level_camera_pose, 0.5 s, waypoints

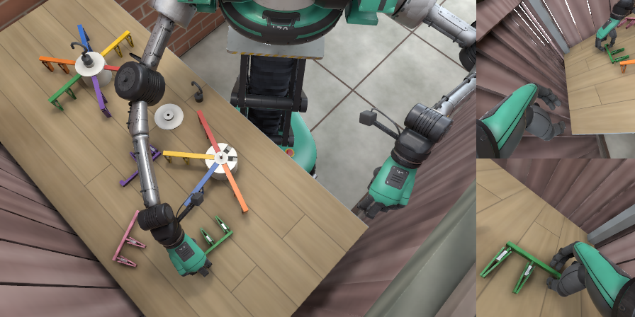R -110 1007 89, 2 100 -1, 63 -2 -78, 22, tips 15 28 124, 24 65 125, 6 65 125, -10 40 66, -22 39 60. L 293 793 205, 1 100 0, 41 0 91, 32, tips 15 -23 124, 24 -70 126, 6 -70 126, -9 -40 66, -21 -39 60. Base. Camera 1023, 0 94 35, 100 0 0
R472752272502600499563498422022t500500500i500500500m500500500r500500500l500500500 L573698301501600500541500591032t500500500i500500500m500500500r500500500l500500500 B500500500

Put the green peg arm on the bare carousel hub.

R473752272502600499563498422003t501514499i498495500m498494501r500501500l501500500 Lt500500501r499500500
